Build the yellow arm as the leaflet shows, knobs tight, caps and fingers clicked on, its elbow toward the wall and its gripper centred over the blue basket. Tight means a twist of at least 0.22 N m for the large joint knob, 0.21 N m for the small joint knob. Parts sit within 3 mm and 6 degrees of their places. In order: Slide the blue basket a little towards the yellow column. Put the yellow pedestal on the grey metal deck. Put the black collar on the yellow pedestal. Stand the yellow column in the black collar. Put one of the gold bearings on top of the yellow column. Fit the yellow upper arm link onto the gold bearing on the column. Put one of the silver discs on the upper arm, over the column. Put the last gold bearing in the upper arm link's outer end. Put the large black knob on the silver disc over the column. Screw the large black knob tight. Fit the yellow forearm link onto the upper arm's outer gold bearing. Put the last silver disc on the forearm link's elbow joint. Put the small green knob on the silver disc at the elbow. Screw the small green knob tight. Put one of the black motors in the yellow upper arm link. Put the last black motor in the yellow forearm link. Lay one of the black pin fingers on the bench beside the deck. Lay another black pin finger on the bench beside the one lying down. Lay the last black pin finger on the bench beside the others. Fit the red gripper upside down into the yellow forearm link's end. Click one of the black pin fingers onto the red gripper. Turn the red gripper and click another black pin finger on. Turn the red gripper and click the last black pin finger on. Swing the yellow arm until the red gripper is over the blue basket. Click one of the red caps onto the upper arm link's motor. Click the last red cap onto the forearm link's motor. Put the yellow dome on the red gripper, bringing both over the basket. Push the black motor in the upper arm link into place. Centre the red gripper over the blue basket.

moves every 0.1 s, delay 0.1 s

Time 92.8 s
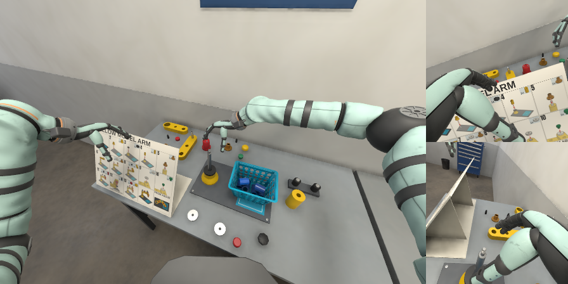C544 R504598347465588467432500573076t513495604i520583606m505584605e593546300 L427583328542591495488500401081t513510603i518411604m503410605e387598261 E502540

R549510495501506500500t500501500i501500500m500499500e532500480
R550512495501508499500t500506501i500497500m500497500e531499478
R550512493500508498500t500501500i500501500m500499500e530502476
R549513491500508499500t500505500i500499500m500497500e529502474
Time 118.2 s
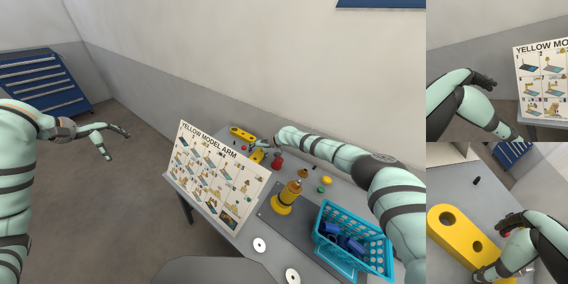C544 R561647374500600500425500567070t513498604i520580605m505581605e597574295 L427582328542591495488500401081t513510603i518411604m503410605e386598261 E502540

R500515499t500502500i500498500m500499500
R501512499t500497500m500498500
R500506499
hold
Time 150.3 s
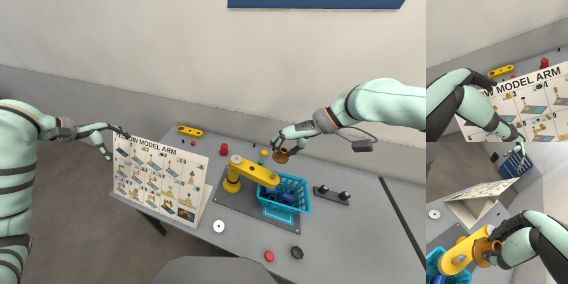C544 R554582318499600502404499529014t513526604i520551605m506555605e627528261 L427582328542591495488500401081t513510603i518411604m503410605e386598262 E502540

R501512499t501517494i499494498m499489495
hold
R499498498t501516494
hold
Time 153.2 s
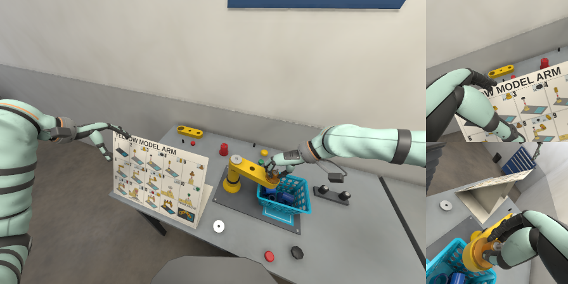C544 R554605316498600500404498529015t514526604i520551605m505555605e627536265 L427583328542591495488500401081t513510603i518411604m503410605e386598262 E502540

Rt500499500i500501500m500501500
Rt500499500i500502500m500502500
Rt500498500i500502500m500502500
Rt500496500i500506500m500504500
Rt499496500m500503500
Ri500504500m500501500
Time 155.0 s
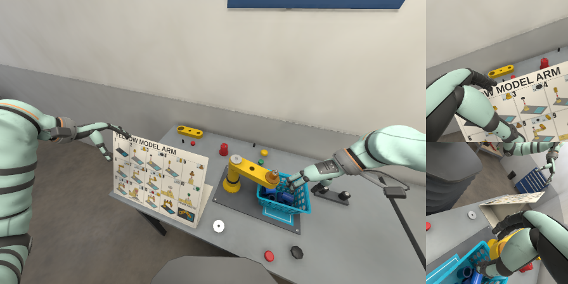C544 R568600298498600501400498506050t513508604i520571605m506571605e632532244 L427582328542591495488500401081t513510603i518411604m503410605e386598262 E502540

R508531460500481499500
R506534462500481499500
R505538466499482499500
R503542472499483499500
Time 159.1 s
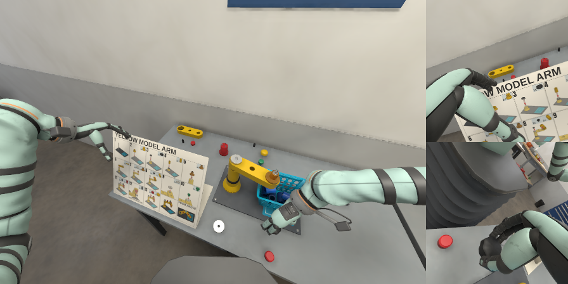C544 R547624283501600500404501474029t513517604i520559605m505559605e626543269 L427582328542591495488500401081t513510603i518411604m503410605e386598262 E502540

R471468528500514500500t502524493
R475468531500514500500i498489497
R479469533500514501500t502523494e482480515
R483469535501513501500e484482512
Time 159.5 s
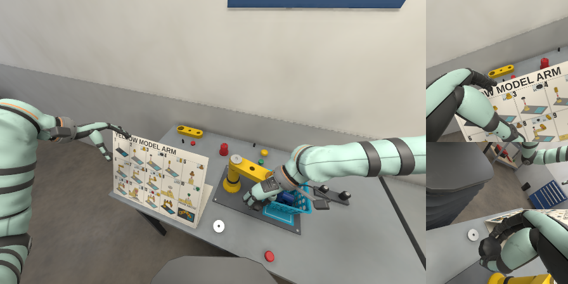C544 R534610296501600499400501495029t513517604i520558605m505559605e619536278 L427582328542591495488500401081t513510603i518411604m503410605e386598262 E502540

R487468538501513501500e485486510
R490469540501512501500t501521494i499490497m500490496
R492471541501511500500
R493474543501511500500t501520495
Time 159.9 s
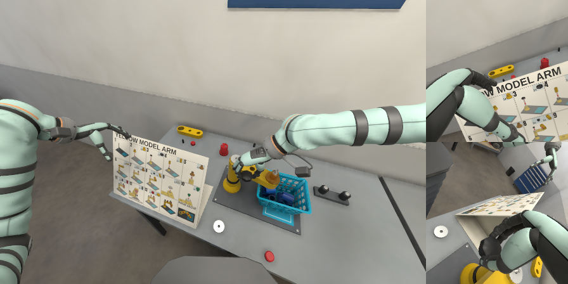C544 R527597314500600499401500514029t513517604i520558605m505559605e612528282 L427583328542591495488500401081t513510603i518411604m503410605e386598262 E502540

R494479543500509500500
R495494536501506500500t501522494
R497511527501504500500e487509514
R499520514e491511511
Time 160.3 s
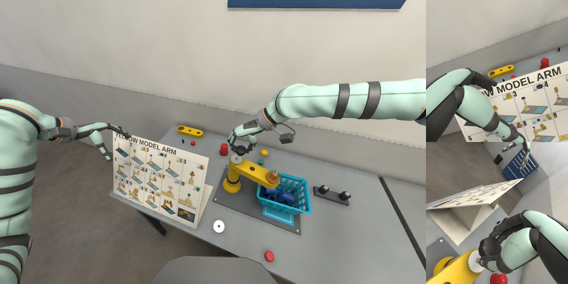C544 R524589332500600499404500527029t513517604i520558605m506559605e606527288 L427583328542591495488500401081t513510603i518411604m503410605e386598262 E502540

R501521504e496511507
R502513499
hold
hold
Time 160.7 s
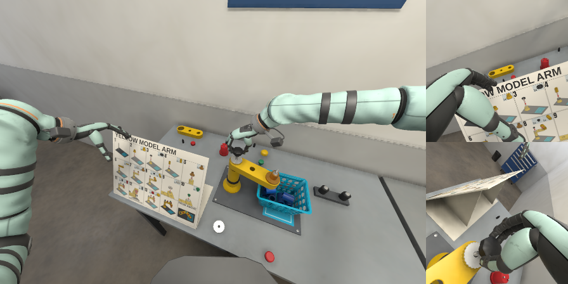C544 R524597336500600499404500529029t513517604i520558605m506559605e603531291 L427583328542591495488500401081t513510603i518411604m503410605e386598261 E502540

hold
R500504499
R500509499
R501509498
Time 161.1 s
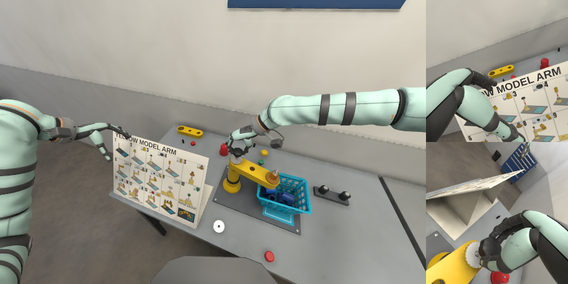C544 R524598336500600499404500529029t513517604i520558605m506559605e603532292 L427583328542591495488500401081t513510603i518411604m503410605e386598262 E502540

R501506498500502500500
R501503499500514499500
R501500499500526499500e484465498
R501500499500531499500t502523493i498489497m499489496
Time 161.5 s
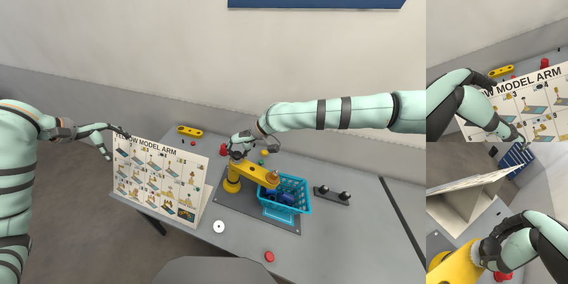C544 R524602336501600499407501537029t513517604i520558605m506559605e602530292 L427583328542591495488500401081t513510603i518411604m503410605e386598262 E502540

R501500498500532499500m499488496e481473499
R501500499500532499500t503524493e495498502
R502500500501533500500t504524493i498488497m500487496
R502499499501539500500t504525493
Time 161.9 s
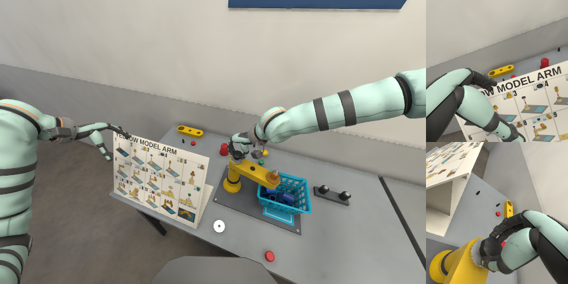C544 R524602336501600498430502572029t511518604i520558605m505559605e596519291 L427583328542591495488500401081t513510603i518411604m503410605e387598262 E502540

R501500499501546499500
R500500499501549499500t502524493e458488513
R501500499501550499500
R501500500500551498500t502522493i499489497m500489496
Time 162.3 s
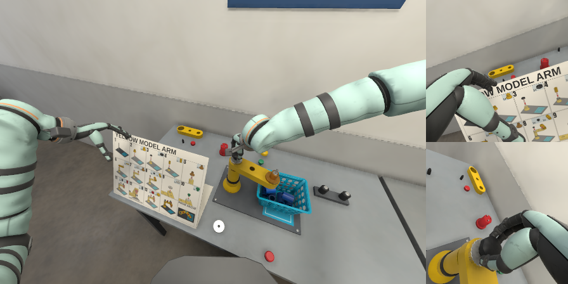C544 R524602336500600499495501600029t513518604i520559605m505559605e585517295 L427582328542591495488500401081t513510603i518411604m503410605e386598262 E502540

R501500499500549498500t502522494
R501499499500533499500t502522494m500490497
R501499499500513499500
hold
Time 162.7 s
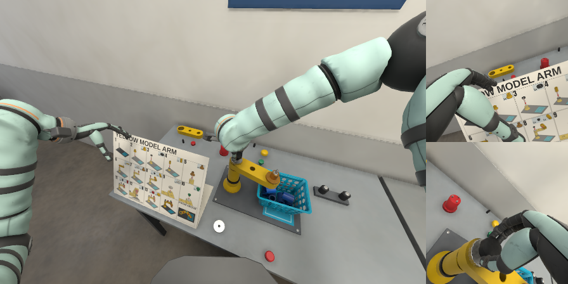C544 R525602337501600499558500582029t512517604i520558605m506559605e566511297 L427583328542591495488500401081t513510603i518411604m503410605e387598262 E502540

hold
Rt503519495i498492498m499491497
Rt501508499i499497499m500496499
Rt499500500i500501500m500501500
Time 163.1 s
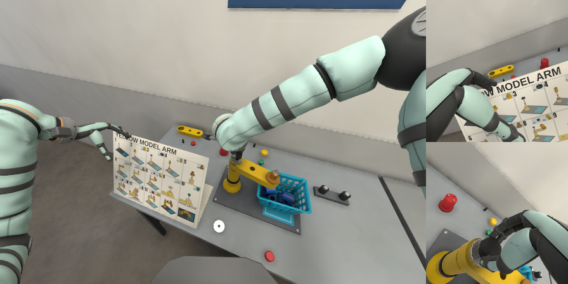C544 R524601337501600500559500580029t512517604i520558605m506559605e565511297 L427583328542591495488500401081t513510603i518411604m503410605e386598262 E502540

Rt500499500
Rt500499500i500502500m500502500
Rt500498500i500502500m500502500
Rt500496500i500505500m500505500
Rt500495500i500507500m500507500
Rt500497500m500505500
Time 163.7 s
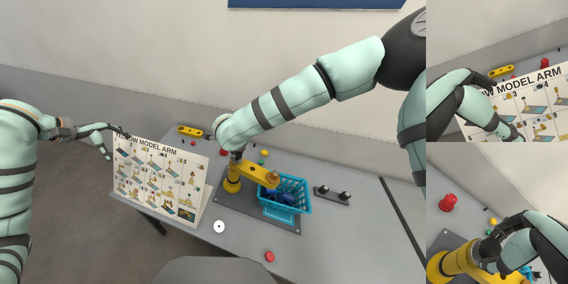C544 R524602336501600499559500580037t512513605i520562605m506563605e565511297 L427583328542591495488500401081t513510603i518411604m503410605e386598262 E502540

Rt501499500
Ri500502500m500501500
R503499501t500496500i500506500m500505500
R505499503t500496500
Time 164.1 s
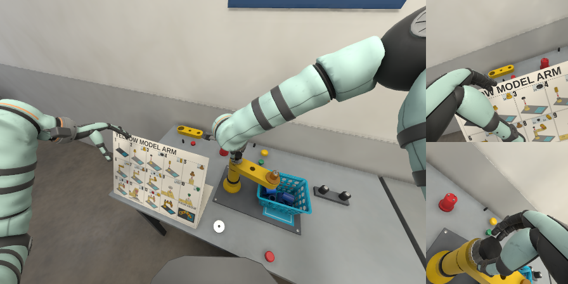C544 R524602336501600499559500580045t513510605i520568605m506568605e565511297 L427583328542591495488500401081t513510603i518411604m503410605e386598262 E502540

R506499504
R506499505501500501500
R506499505
R506499505
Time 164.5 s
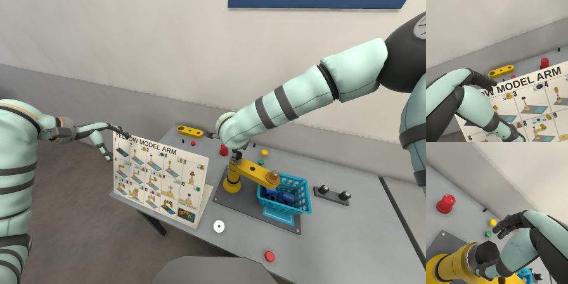C544 R526602339501600500559500580056t512503604i520573605m506572605e567512298 L427583328542591495488500401081t513510603i518411604m503410605e386598262 E502540

R502499507501496500500
R497499510501491500500t500507500
R498499513500489500500t501510501
R501499514500489500500t502512500
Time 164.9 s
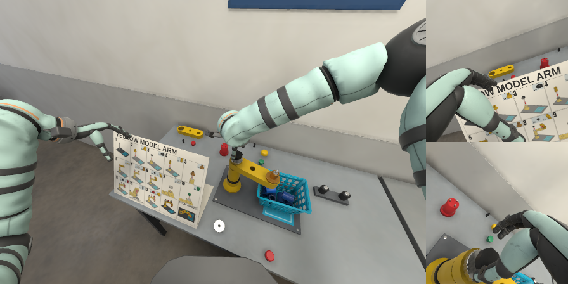C544 R526602342501600500552500585062t513498604i520573605m506572605e569514299 L428583328542591495488500401081t513510603i518411604m503410605e387598263 E502540

R505499513501489500500t499514500
R509499509501488500500t496516500
R511500504500488501500t493515500
R512500499500488501500
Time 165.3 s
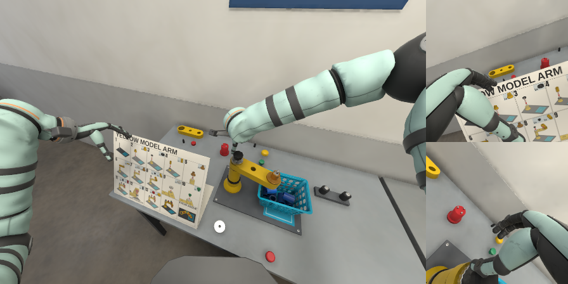C544 R527602347501600500537499593052t523508604i520573605m506572605e575516298 L428583328542591495488500401081t513510603i518411604m503410605e387598262 E502540

R511499493500488500500t487504500
R507499489500488500500t487497500
R501500488500487500500t488491500
R496500488501487500500t493487501
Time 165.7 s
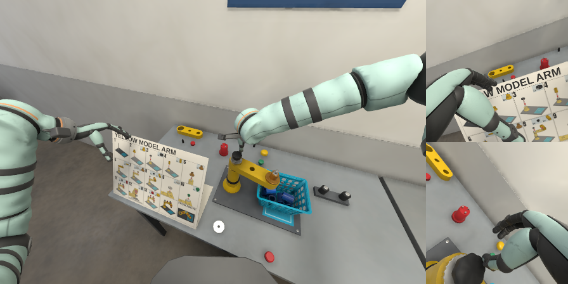C544 R529602345500600500521500598039t510521603i520573605m506572605e581517297 L427582328542591495488500401081t513510603i518411604m503410605e386598261 E502540

R491500489500488500500t497485501
R489499491500489500500t501486500e500500500
R487499494500489500500t505488500
R485499498500489500500t508492501
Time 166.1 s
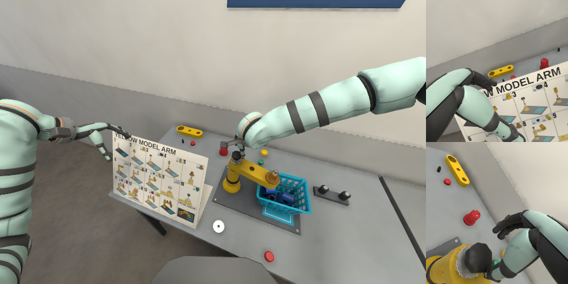C544 R526602342500600501503499600054t500506603i520573605m506572605e584518296 L427582328542591495488500401081t513510603i518411604m503410605e386598262 E502540

R485498502500489501500t511497501
R487498506500489501500t514502502
R491499510500489500500t517506502
R494499513501488500500t513511501
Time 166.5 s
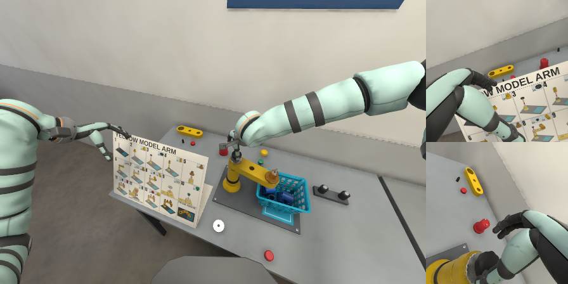C544 R520602343500600500486500599067t510493603i520573605m506572605e584520298 L427582328542591496488501401081t513510603i518411604m503410605e386598263 E502540

R500500513501488500500t505515501
R506500510500489501500t500514500
R510499504500489501500t493512500
R512499498501488500500t490508500
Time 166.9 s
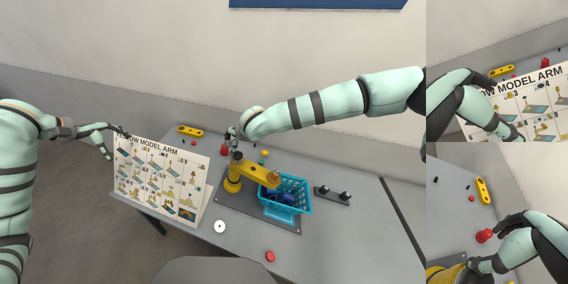C544 R521602347500600500469500595052t528507603i520573605m506572605e588522297 L428583328542591495488500401081t513510603i518411604m503410605e387598262 E502540

R511500494501488500500t486501501
R509500490500487500500t486493502
R506501486500487500500t486486502
R502501484500488500500t488479502
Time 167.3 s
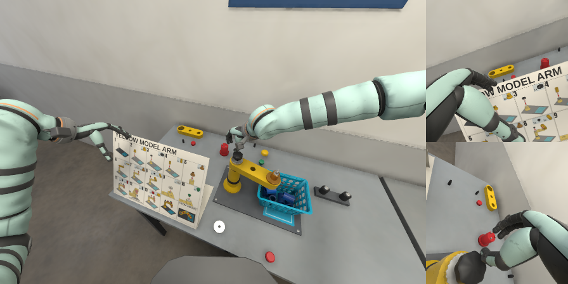C544 R523602345500600501455500589035t519525602i520573605m506572605e593523294 L428583328542591495488500401081t513510603i518411604m503410605e387598261 E502540

R497502483500488500500t493473502e501499499
R492502483500488500500t499470501
R488500487500488501500t505475500
R485499493500489501500t510486499
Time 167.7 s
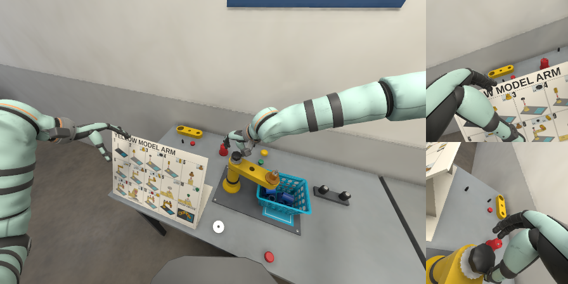C544 R521602340501600501439500580054t499506603i520573605m506572605e593522293 L427582327542591495488500401081t513510603i518411604m503410605e385598261 E502540

R486499499500489500500t512495500
R489499504500489500500t512502501
R492499506499489500500t509507502
R495499508500489501500t503512502
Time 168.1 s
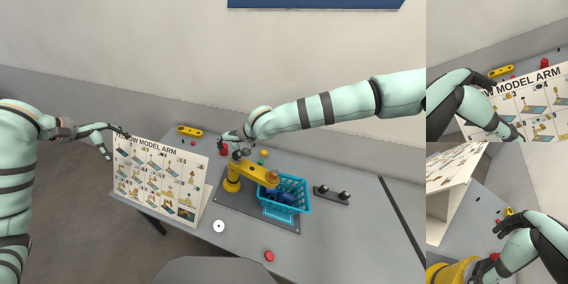C544 R515602340500600500425500566071t517489602i520573605m506572605e591522296 L427582328542591495488500401081t513510603i518411604m503410605e386598262 E502540

R500499509501489501500t498515502
R505500508500488500500t494515501
R509501506500488500500t489513501
R513501503501487500500t485510501
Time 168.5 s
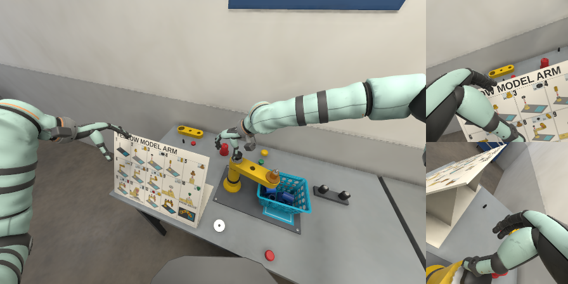C544 R515602343500600500415500553056t533504602i520573605m506572605e592526298 L427583329542591496488500401081t513510603i518411604m503410605e387598263 E502540

R515501499501487500500t481505501
R515501495500487500500t477498502
R512501492500487500500t474490503
R510501490501487500500t473485503i500498500m500498500
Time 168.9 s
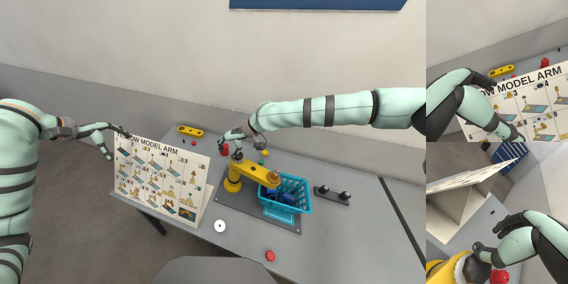C544 R518602341500600500408500540037t533523600i520573605m506572605e598532297 L428583328542591495488500401081t513510603i518411604m503410605e388598263 E502540

R513501492501491500500t473478502m500499500
R519501495t473473501
R521501498500498500500t471469500
R520502501t470470498
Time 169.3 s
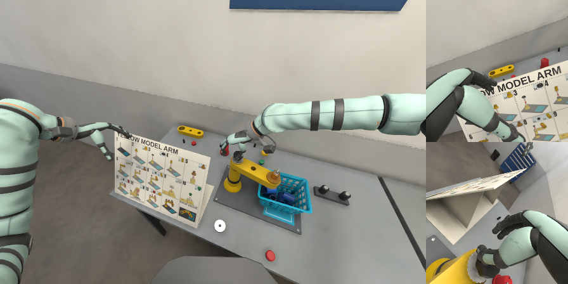C544 R522602336500600500405500530043t521515604i520571605m506571605e603534295 L428583329542591496488501401081t513510603i518411604m503410605e388598264 E502540

R510501501t479489495
Rt506504502
R497497496t515510504
Rt516509504
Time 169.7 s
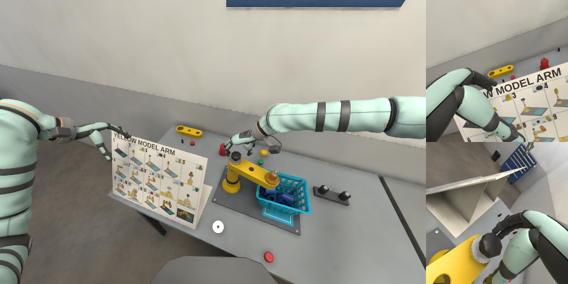C544 R524603336499600500404499529059t500500602i520571605m506571605e603535291 L427583328542591495488500401081t513510603i518411604m503410605e386598261 E502540

hold
hold
R503500500
R504500500t501501500
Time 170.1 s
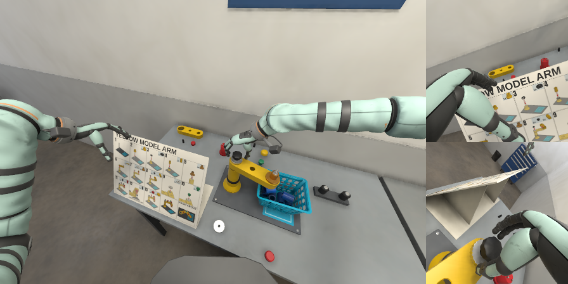C544 R524602336500600500404500528052t512507605i520571605m506571605e604535292 L427582328542591495488500401081t513510603i518411604m503410605e386598262 E502540

hold
hold
hold
hold
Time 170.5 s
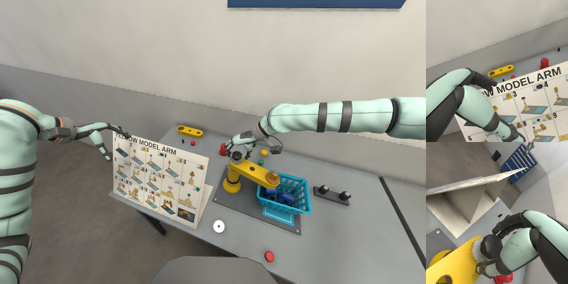C544 R525603336500600500404499528051t513507605i520571605m506571605e605535291 L427582328542591495488500401081t513510603i518411604m503410605e386598261 E502540

R499498499t500502500i500497501m500497500
R498497499500499500500t500503500m500498500
R499498499500490500500t501514499i499492500m499493499
R500499498500483500500t500502500i500496500m500496500
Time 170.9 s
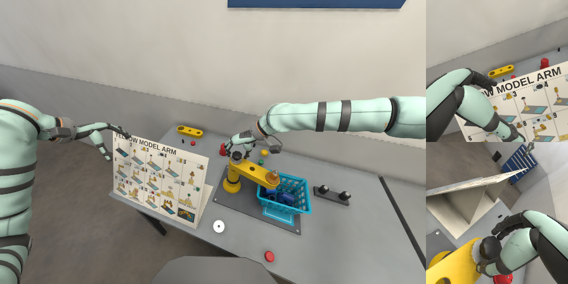C544 R524602336500600500404500528048t513509605i520569606m506569605e604535292 L427582328542591495488500401081t513510603i518411604m503410605e386598262 E502540

R501499498500488500500t500505500i500493500m500492500
R501499499500497500500t499499500i500495500m500495500
Rt499499500i500494500m500495500
R500498499500501500500t500502499i500498499m500499499
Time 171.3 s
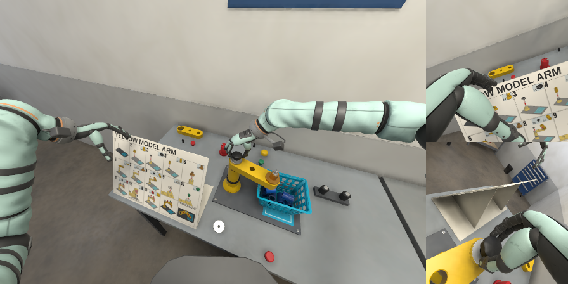C544 R524602335500600500401500512034t513515605i520561606m505562605e604539293 L427583328542591495488500401081t513510603i518411604m503410605e386598261 E502540

R501498499500501500500t501514497i499493498m500494498
R501499499500502500500t502526493i499488497m499489496e499496500
R501498499500506500500t503533488i498483495m499484494
R501498499500510500500
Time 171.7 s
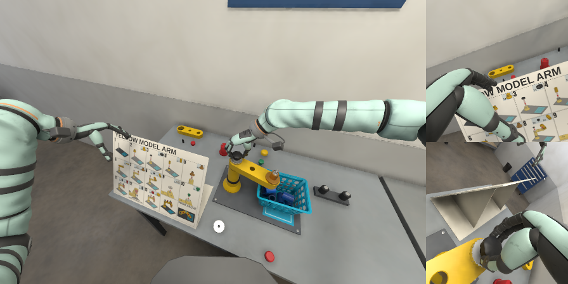C544 R524602335500600500401500515029t513518604i520559605m505560605e604538293 L427582328542591495488500401081t513510603i518411604m503410605e386598262 E502540

R500498499501512500500t504532488i498481494m500483494
R500498499500511500500
R501498499500507500500t504533487
Rt504531488i497484495m499485494
